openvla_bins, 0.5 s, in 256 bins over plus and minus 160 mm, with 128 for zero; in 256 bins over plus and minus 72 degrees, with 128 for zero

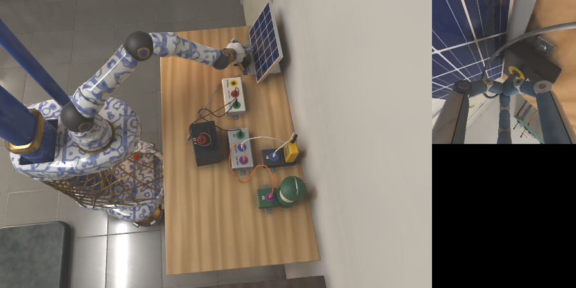R 124 -426 1435, 43 -40 81, -90 -8 43, 0, tips 0 -9 133, 5 3 130, -8 6 134. Base. Camera 2034, -2 -38 -93

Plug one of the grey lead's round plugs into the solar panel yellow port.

128 132 137 128 128 128 3 128 130 126 125 126 125 131 126 124 128 128 128
